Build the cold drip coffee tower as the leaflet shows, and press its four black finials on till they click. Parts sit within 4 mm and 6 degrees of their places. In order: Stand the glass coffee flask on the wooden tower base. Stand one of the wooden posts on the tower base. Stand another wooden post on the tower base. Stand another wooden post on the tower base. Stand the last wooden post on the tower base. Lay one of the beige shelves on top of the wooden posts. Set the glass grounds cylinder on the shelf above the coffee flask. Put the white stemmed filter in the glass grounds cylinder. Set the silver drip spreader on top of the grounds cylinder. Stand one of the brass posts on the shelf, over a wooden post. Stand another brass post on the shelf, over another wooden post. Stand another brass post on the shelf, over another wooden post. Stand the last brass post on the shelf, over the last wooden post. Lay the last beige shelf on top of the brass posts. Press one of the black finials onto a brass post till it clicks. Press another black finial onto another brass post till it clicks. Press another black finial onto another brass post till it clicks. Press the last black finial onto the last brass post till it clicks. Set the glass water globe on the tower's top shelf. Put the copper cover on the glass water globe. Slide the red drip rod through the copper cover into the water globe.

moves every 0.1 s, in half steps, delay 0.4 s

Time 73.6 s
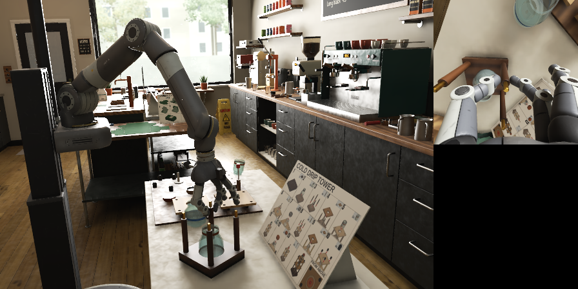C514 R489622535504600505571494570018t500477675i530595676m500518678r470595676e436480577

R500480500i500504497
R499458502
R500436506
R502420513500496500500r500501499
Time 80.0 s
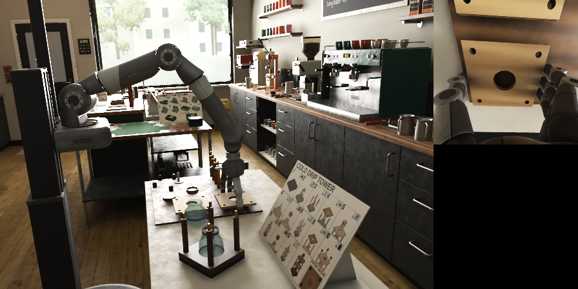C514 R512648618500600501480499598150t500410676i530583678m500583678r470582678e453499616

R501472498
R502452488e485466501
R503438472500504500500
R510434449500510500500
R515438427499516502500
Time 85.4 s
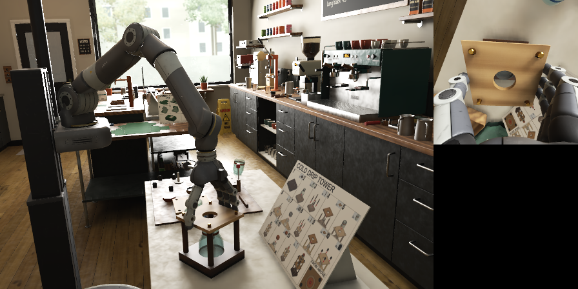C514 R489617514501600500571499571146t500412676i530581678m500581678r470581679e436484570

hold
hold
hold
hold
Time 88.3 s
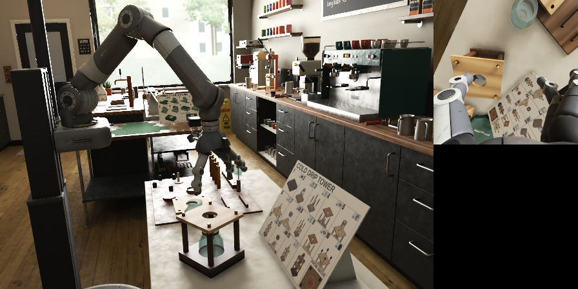C514 R493599541503600500565498576135t500420676i530624657m500578678r470624657e430469585

R515502604500482500500t500508500m500489500
R517504604500482500500t500508500m500488500
R517504604500484500500t500508500m500495500
R517504604501484498500t500509500m500495500
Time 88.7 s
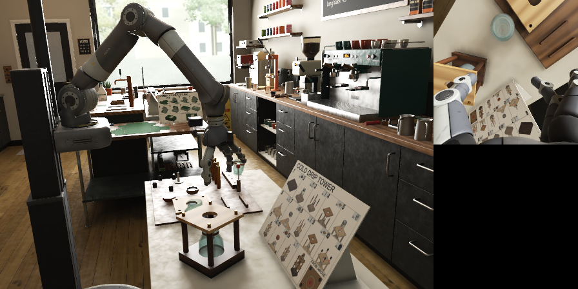C514 R497600564503600500555498584114t500427676i530624657m500564678r470624657e430466597

R517504604501484498500t500509500m500496500
R515504602500484500500t500509500
R517506602500482500500t500498500m500499500
R517508604501482498500t500506499i500497503m500485498r500497503
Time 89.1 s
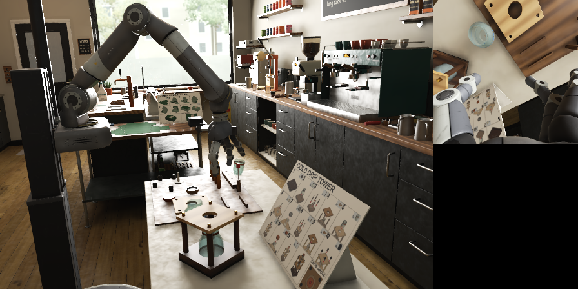C514 R501601587503600500543499590094t500436676i530624657m500553678r470624657e430465606

R515508602501484498500t500501499i500501500m500499500r500501500
R515506604501484498500t500503499m500503500e505516550
R517508604501482498500t500503500i500500499m500502500r500501499
R517508604500482500500t500504500i500500499m500503500
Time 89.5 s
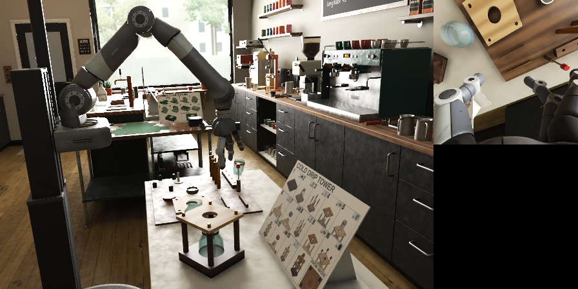C514 R505602610503600500531499595085t500442677i530624657m500549678r470624657e430466616

R517508602500484500500i500503497
R515510602501484498500t500502500r500502498
R517510602501484498500i500505496
R517510604501482498500i500504496r500503497
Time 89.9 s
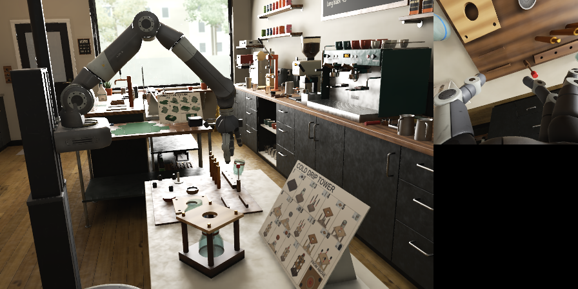C514 R509604633504600501518499598078t500446676i530622659m500547678r470623658e432469626

R515512604501482498500i500502498
R515512602501484498500
R517510602501484498500
R517510602501482498500
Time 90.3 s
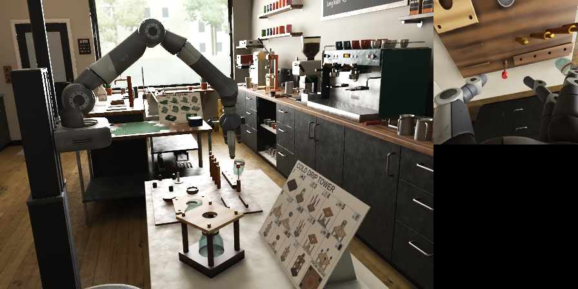C514 R513606656504600501506499600078t500448676i530624658m500549678r470622659e434475636

R515512602503484499500e505552548
R515514602503486499500e505558548
R517518602501488496500
R518524600501492498500
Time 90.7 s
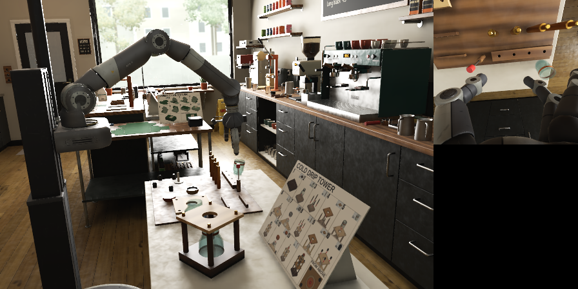C514 R517608679505600501493499600078t500448676i530625657m500549678r470622659e436484646

R513534595501494498500
R513546576
R509554556503498499500
R507554530
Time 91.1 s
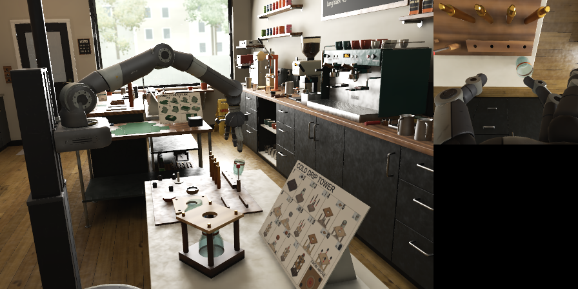C514 R521611699505600502483499599078t500448676i530625657m500549678r470622659e438498656

R503548509
R502534501
R502520501
R502510501
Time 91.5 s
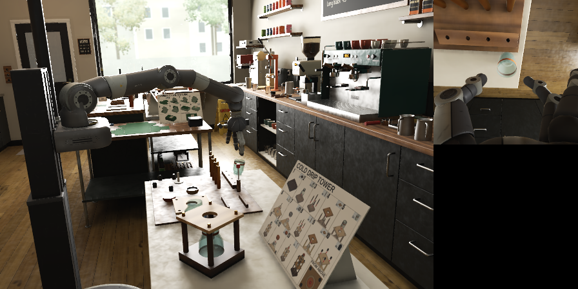C514 R523622717505600502480499598078t500448676i530625657m500549678r470622659e441521664

hold
hold
hold
hold
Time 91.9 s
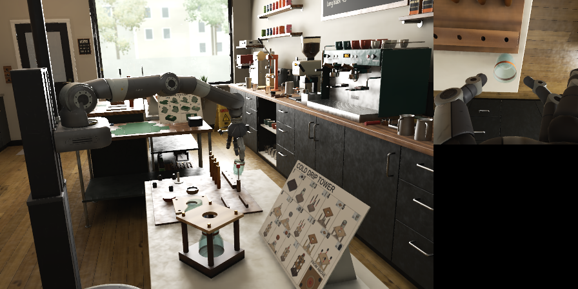C514 R524629718505600503480498598078t500448676i530625657m500549678r470622659e441529664

R499514497
R497528497
R499534497
R500528500t500504500m500496500r500502498
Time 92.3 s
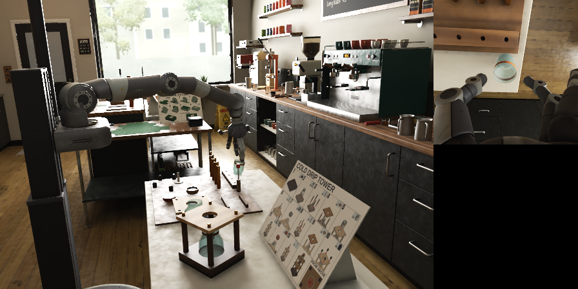C514 R524629718506600503480498598078t500448676i530625657m500549678r470622659e441529664

R500522500t500505500m500495500
R500514500t500505500m500495500
Rt500505500m500495500
Rt500505500m500495500
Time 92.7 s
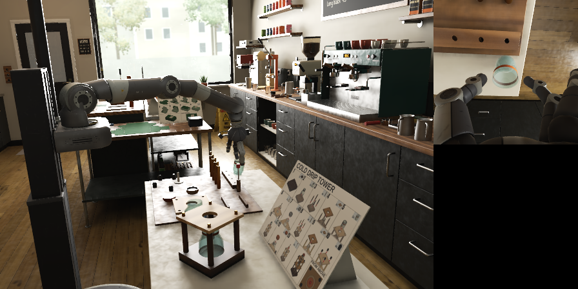C514 R523635717505600503480498598078t500448676i530625657m500549678r470622659e442532664

Rt500505500m500495500
R500500500t500505500m500495500
Rt500505500m500495500
Rt500505500m500495500
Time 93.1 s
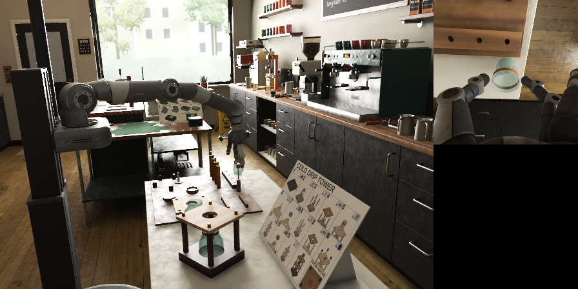C514 R523638717506600503480498598068t500453676i530625657m500544678r470621660e442535664

Rt500501500m500499500
Rt500511498i500496503m500483496r500501499
Rt500522494i500493506m500465488r500498502
Rt500531490i500493506m500454481r500494504
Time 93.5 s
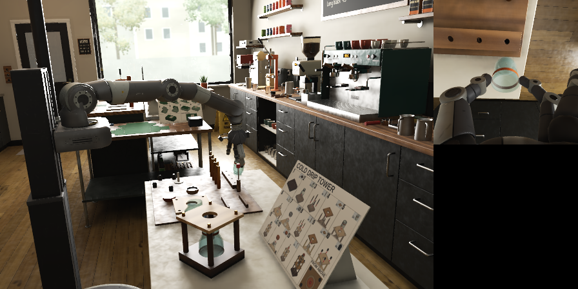C514 R523638717506600503480498598056t500459676i530625657m500538678r470621660e442535664

Ri500492506m500456482r500492506
Rt500532490i500492506m500455481r500492506
R500496500i500492506r500492505
R500486500i500492505r500492505
R501472498i500492505r500493504
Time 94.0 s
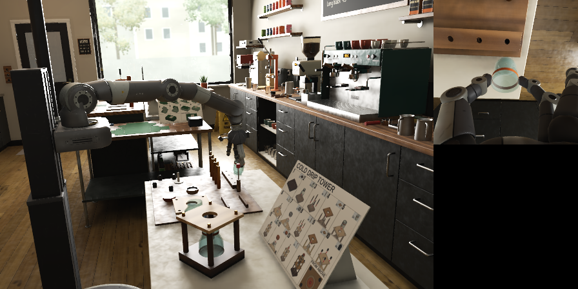C514 R523638717506600503480498598051t500461676i530619662m500535677r470618663e442535664

R500450494i500492505m500454481r500492504
R496430486500502500500i500492505r500493504
R495414471500504500500i500493503r500494503
R492412453500506500500i500497502r500495502
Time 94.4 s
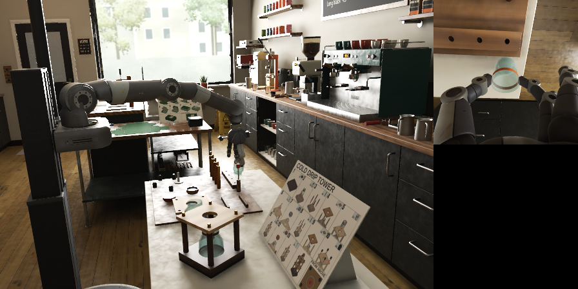C514 R523637717506600503480498598051t500461675i530609669m500535677r470607670e442534664

R490422434500508500500i500497501
R486434420498512499500i500497501r500497501
R485448411498514499500i500498500
R485458405499516497500i500498501
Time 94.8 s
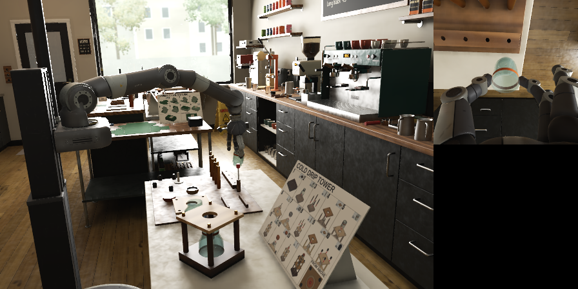C514 R523622714506600503481498598051t500461675i530599675m500535677r470599675e441517663

R484466400499516497500
R482470400498516499500e476436463
R483472398498516499500e476444465
R484472400499516497500
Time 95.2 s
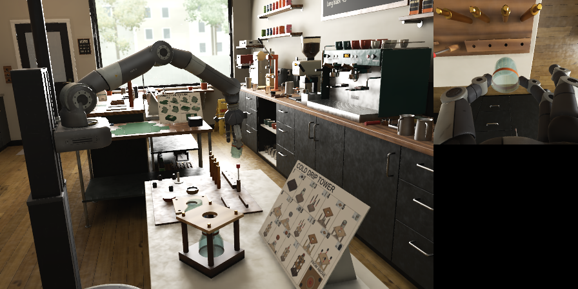C514 R520608697508600503489498599051t500461675i530596676m500535677r470595676e437493655

R484470400499516497500
R485472398498516499500
R484474400498516499500
R484474402499516497500
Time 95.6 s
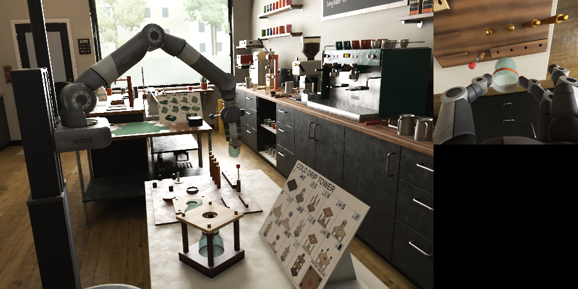C514 R516601675511599501502498600051t500461675i530595677m500535677r470595676e431477646

R485474398499516497500
R483478398498516499500
R482480400498516499500
R484480400499516497500
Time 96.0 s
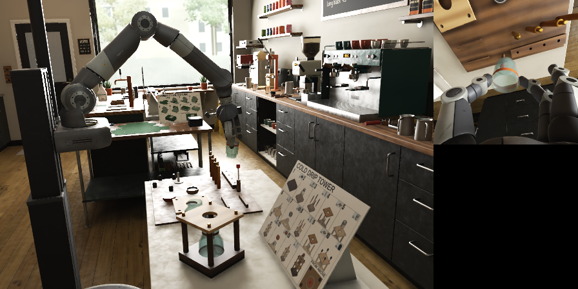C514 R512595653513599500514498599051t500461675i530595677m500535677r470595676e426467636

R485480398499516497500
R483482398498516499500e483482474
R483484398498516499500
R485486398497516497500
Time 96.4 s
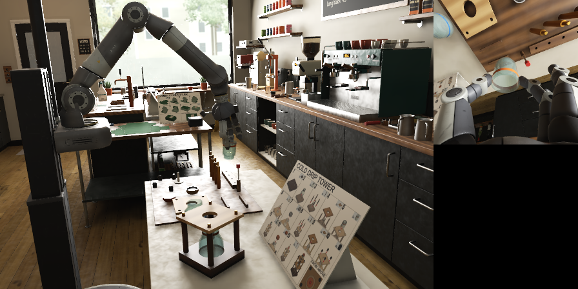C514 R508590630515599498526498596051t500461675i530595677m500535677r470595676e421459627

R483488396497518497500
R483488398499518497500
R483490398498516499500
R485490398496516499500
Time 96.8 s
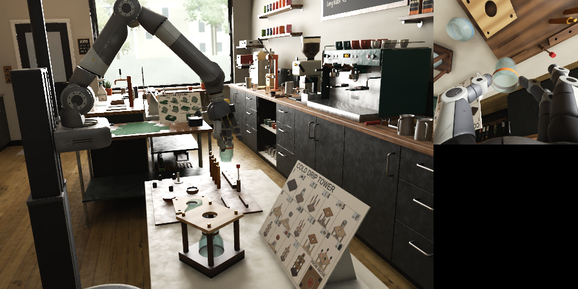C514 R504586608516599495538498592051t500461675i530595677m500535677r470595676e417455620

R485492398497516497500
R483494396499516497500
R482494395499516497500
R483496398496516499500
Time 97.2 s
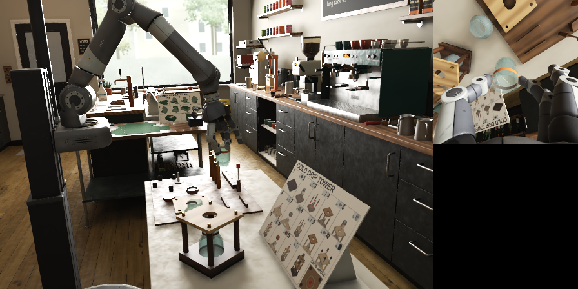C514 R500583584517598492550499587051t500461675i530595677m500535677r470595676e415453612

R485496398496516499500
R485496398497514497500
R482498395499512497500e512510464
R483500396498510499500
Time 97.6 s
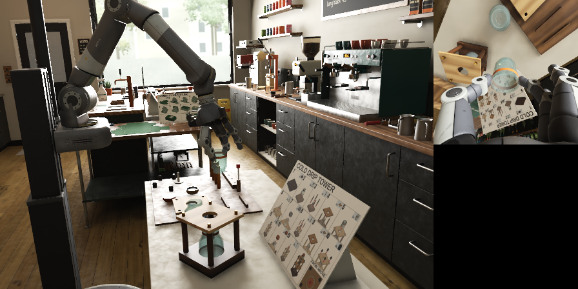C514 R496582561518598488560499580051t500461675i530595677m500535677r470595676e415453604

R484510400498508499500
R485522405
R487536422499502497500
R492548447
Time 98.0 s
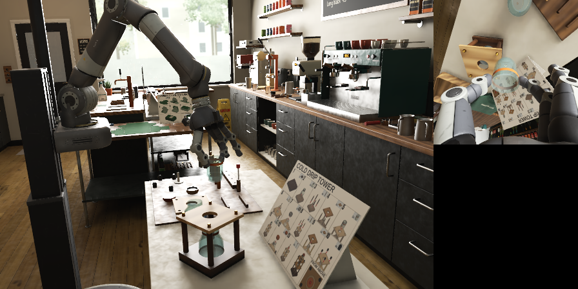C514 R492581538518597485568499573051t500461675i530595677m500535677r470595676e417455596

R495550475498500499500
R500546494
R499534502
R499522502
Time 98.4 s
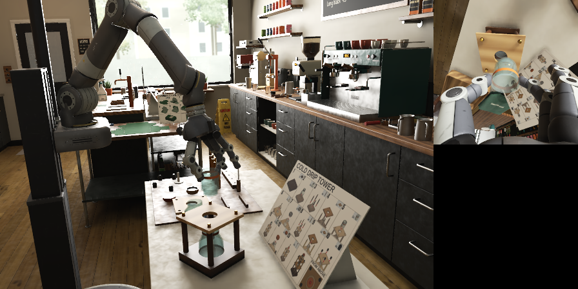C514 R489586518517597484571499570051t500461675i530595677m500535677r470595676e420460585

R499510502
hold
hold
hold
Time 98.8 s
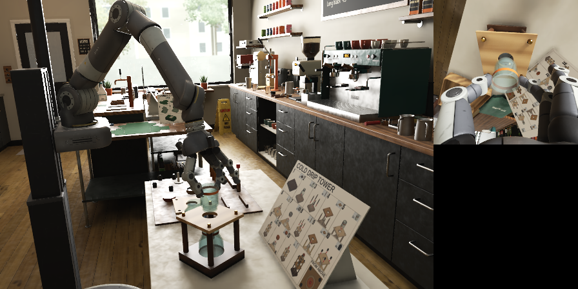C514 R488596514517597483571500570051t500461675i530595677m500535677r470595676e424465580

hold
R498502499
R498504499
R498506499
R500508500
R499508502
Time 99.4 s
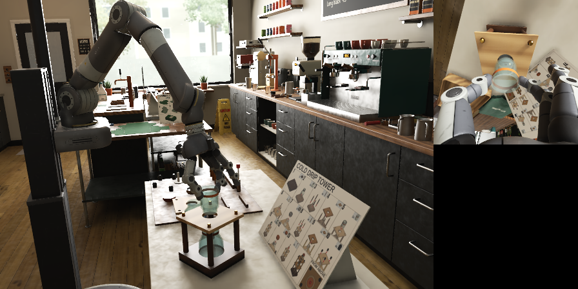C514 R488597514517597483571500570051t500461675i530595677m500535677r470595676e425465580

R500508500
R498510499
R498510499
R500510500
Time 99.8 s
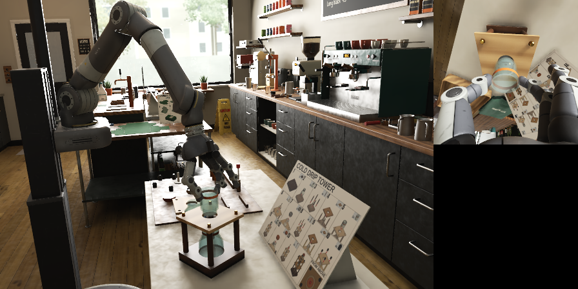C514 R488599514517597483571500570051t500461675i530595677m500535677r470595676e425466579

R499510502
R499510502
R500510500
R500510500
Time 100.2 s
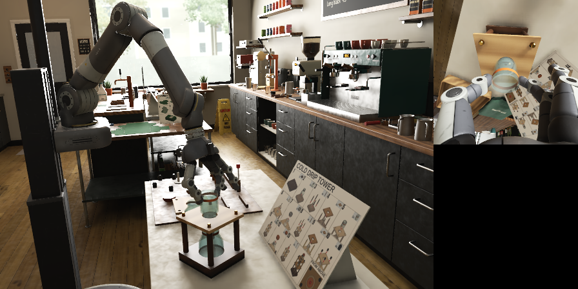C514 R488601514517597483571500570051t500461675i530595677m500535677r470595676e426467579

R500508500
R500506500
hold
hold
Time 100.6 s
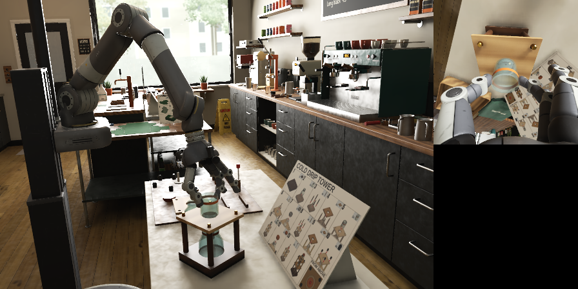C514 R488604514517597483571500570051t500461675i530595677m500535677r470595676e427468578

Rt500516496m500475493
Rt500500501m500499500
Rt500499500m500501500
Rt500497500m500502500
Rt500497500m500502500
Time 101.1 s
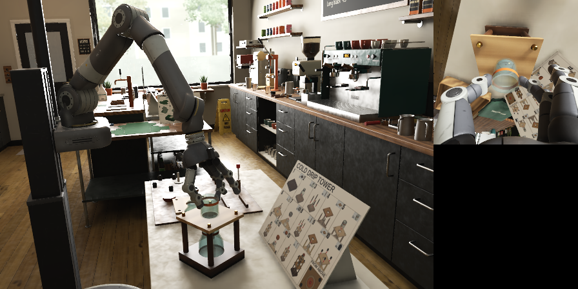C514 R488604514518597483571500570051t500461675i530595677m500535677r470595676e427468578

Rt500492500i500509496m500508500r500509496
Rt500490500i500517491m500511500r500517491
R500498500t500493500i500517490m500508500r500517490
Rt500496500i500513491r500516489
R500494500i500511491r500514490
R500474500i500511491r500511492
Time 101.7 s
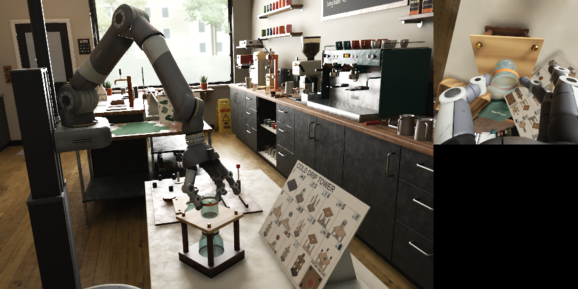C514 R488605514517597483571500570061t500457676i530597676m500540678r470597675e427469577

R499452504i500509493r500506495
R496438513
R490442530501500503500r500502498
R485458558e477466551
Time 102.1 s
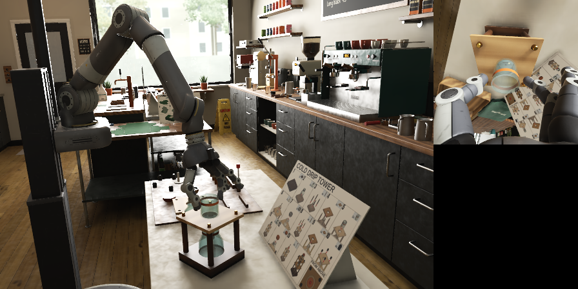C514 R488605514518597483571500570075t500450676i530616664m500548678r470618662e427468578

R480476582t500505500m500495500r500502498
R477494598501500503500t500512500m500488500
R474506601503500503500t500512500m500488500
R474516601505500504500t500512500m500488500
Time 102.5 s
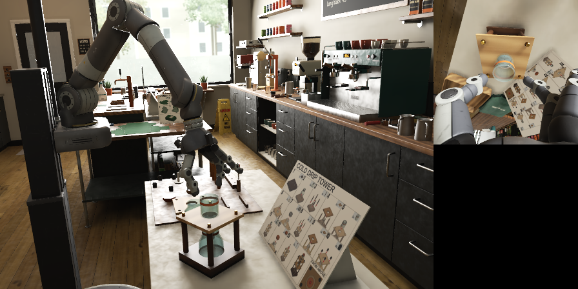C514 R487593518517597483571500570075t500450676i530625657m500548678r470623659e422462583

R474518601505500504500t500512500m500488500
R475518601505500504500t500504499m500495499
R473518603504500506500t500514496i500497502m500481494r500500499
R474518601t500502500i500500499m500499500r500503497
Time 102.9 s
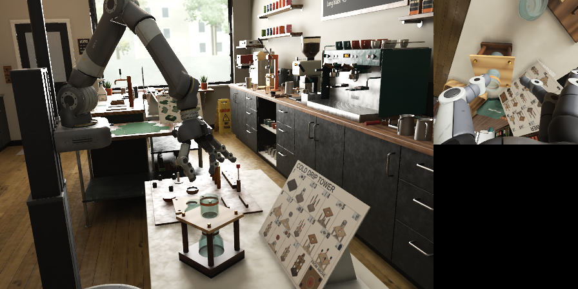C514 R482590538517597484571499570058t500458676i530625657m500539678r470622660e416455595

R474518601503500503500t500511497i500499501m500486496r500502499
R475518601505500504500t500499502i500503498m500505503r500505495e490496545
R475518601505500504500t500507499i500498502m500490498r500502498e490498543
R474518601505500504500t500497502i500500499m500507503r500503497e489498541
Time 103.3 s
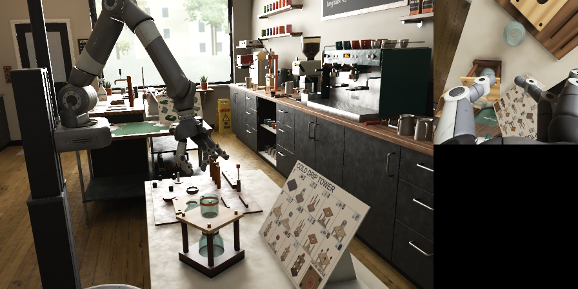C514 R476594561514598487571499570034t500468675i530623658m500526676r470621660e413451604

R472518598505500504500e489498541
R474518601505500504500i500505496e491500539
R475518601505500504500i500505496m500504501e491502539
R474518601505498504500e491504541
